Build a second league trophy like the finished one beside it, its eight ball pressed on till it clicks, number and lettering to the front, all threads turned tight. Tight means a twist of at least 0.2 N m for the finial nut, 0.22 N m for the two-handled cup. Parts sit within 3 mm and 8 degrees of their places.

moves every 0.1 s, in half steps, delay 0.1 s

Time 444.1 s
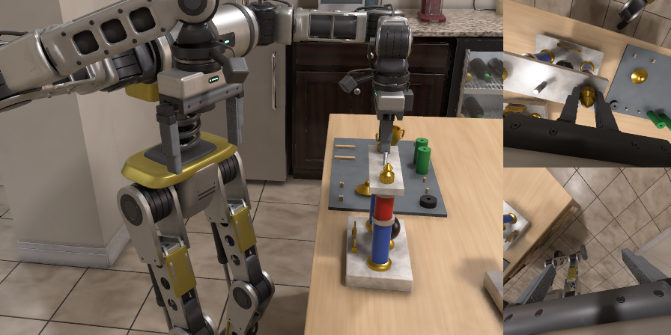C526 R481576418500600500436500423110e413546421 L563610494500600500524500597025e576562564

L499500501500516500500
hold
hold
L500500500500526500500
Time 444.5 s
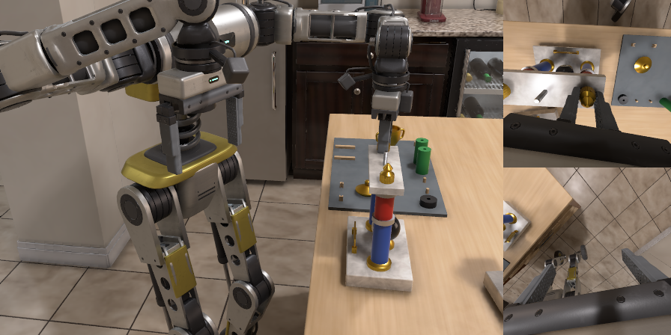C526 R481576418500600500436500423110e413546421 L563610494500600500535500594024e576562565

L500500500500548500500
L500500500500536500500
hold
hold
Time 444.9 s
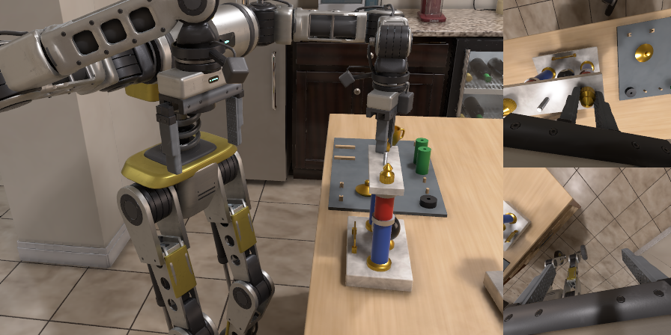C526 R481576418500600500436500423110e413546421 L563610494500600500555500584024e576562564

L500500500500548500500e502490504
L500500500500586500500
L499500501500568500500
hold
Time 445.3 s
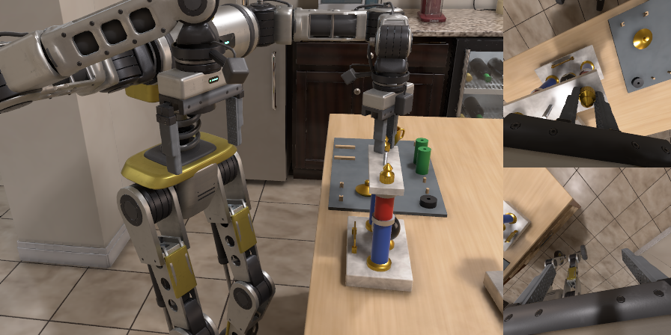C526 R481576418500600500436500423110e413546421 L563610494500600500581500559025e576561565

hold
hold
L500500500500548500500
L500500500500586500500
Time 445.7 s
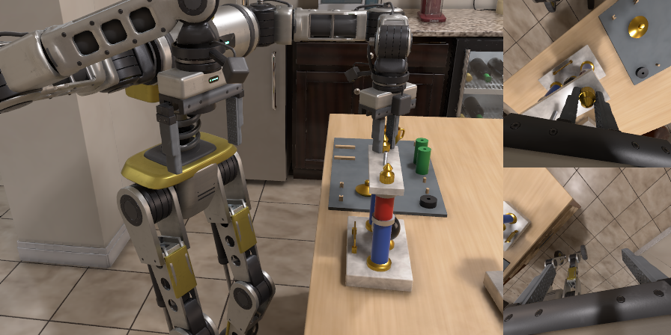C526 R481576418500600500436500423110e413546421 L563610494500600500586500552024e576561565

L500500500500564500500
L500500500500526500500
hold
hold
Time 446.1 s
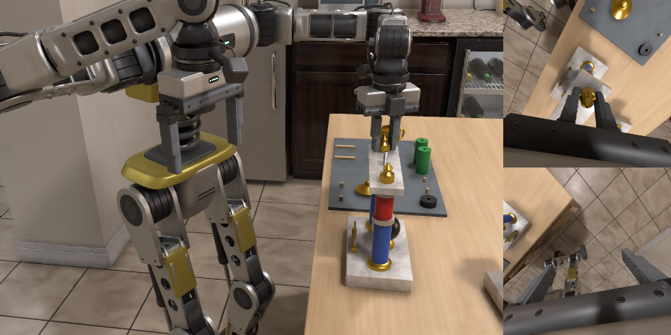C526 R481576418500600500436500423110e413546421 L563610494500600500598500518024e576561565

L500500500500504500513
hold
hold
hold
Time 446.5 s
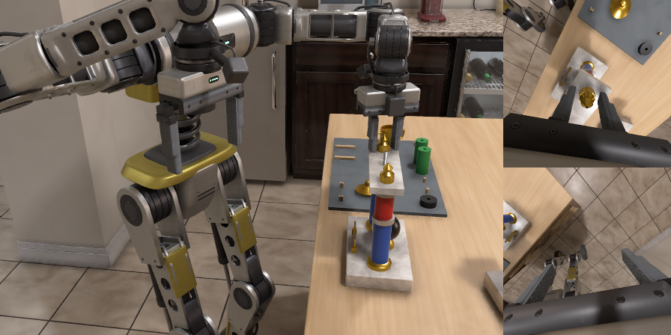C526 R481576418500600500436500423110e413546421 L563610494500600500599500516037e576561565

hold
hold
L501482501
L500468506500498500500
L500468530501492501500
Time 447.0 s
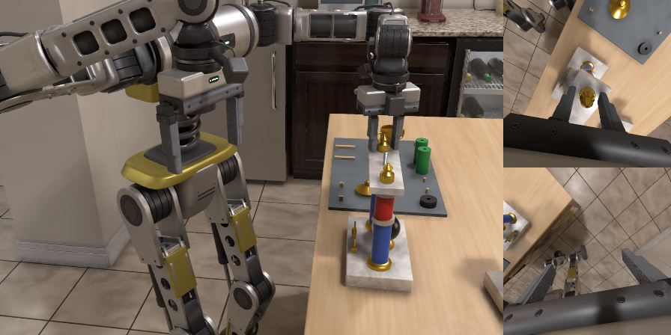C526 R481576418500600500436500423110e413546421 L563607494500600500599500516037e576560565

L503480559504486501500
L516498577506478503500
L532518578504472501519
L545542566501470501500
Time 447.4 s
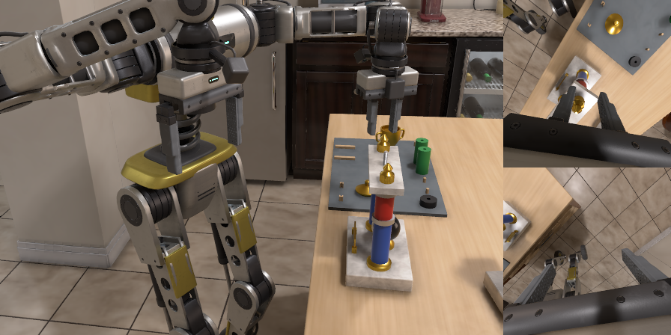C526 R481576418500600500436500423110e413546421 L566605507499600502596501529037e577560578

L553560554501468501500
L557572541500466500500
L557576530499466499500
L556578524499466499500
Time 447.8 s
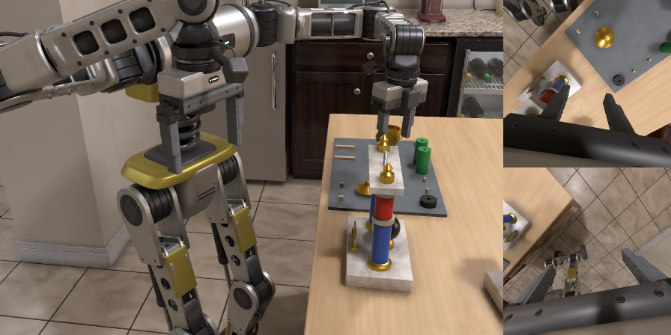C526 R481576418500600500436500423110e413546421 L577618517498600502586501551056e576566589

L556580522500468497500
L556582522500468497500
L555580520497466497500e495522509
L555580520497466497500e496520502
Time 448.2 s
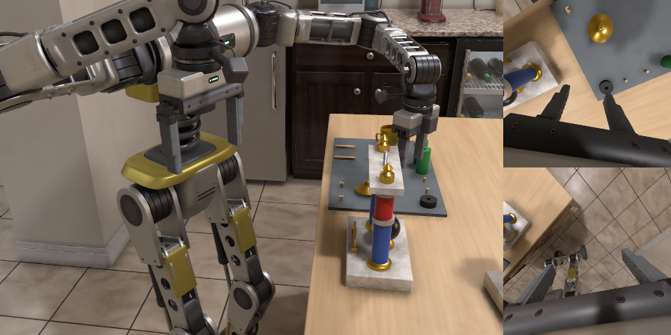C526 R481576418500600500436500423110e413546421 L589635522498600501571500570056e575572591

L555578520497468497500
L547570516499472499500
L539556514500478497500
L523530508500488497500
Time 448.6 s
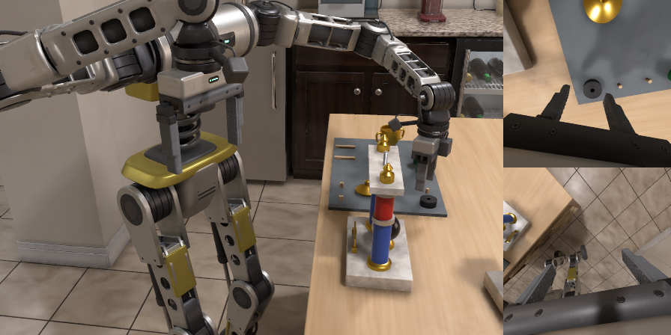C526 R481576418500600500436500423110e413545421 L600651526499600500553501585056e574576590

L506510503
hold
L500500500500500500500
hold
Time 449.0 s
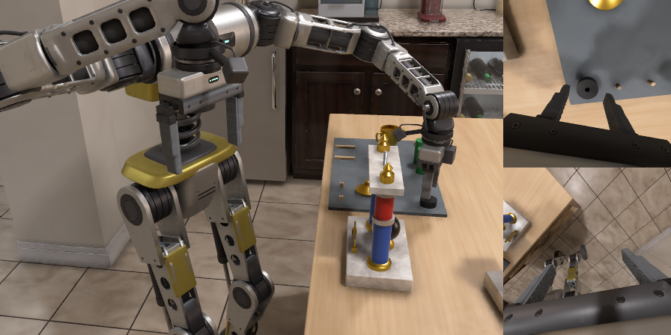C526 R481576418500600500436500423110e413545421 L602654527500600500551500586056e574577590

hold
L501514499
L501528499
L500534500
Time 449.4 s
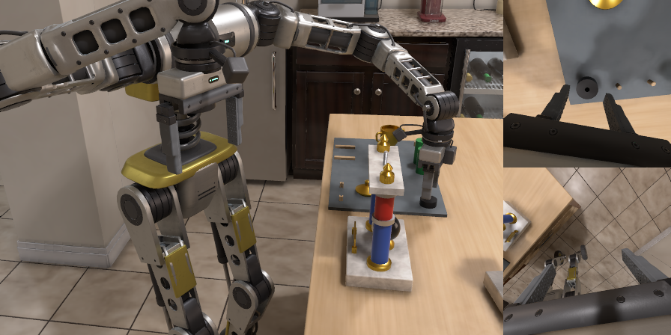C526 R481576418500600500436500423110e413545421 L602656526500600500551500586056e574578589

L500532500
L500522500500498500500
L500510500
hold
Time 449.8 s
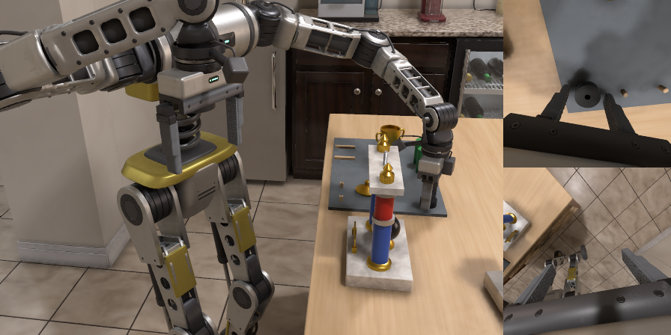C526 R481576418500600500436500423110e413545421 L602661526500600500550500587056e573580587

hold
L500500500500500500491
hold
L500500500500500500482
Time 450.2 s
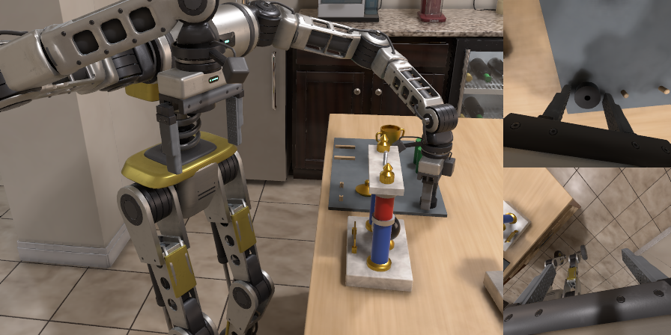C526 R481576418500600500436500423110e413545421 L602661526500600500550500587047e573580587

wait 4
L500500500500500500490
hold
hold
L500486500
L499470499500498500500
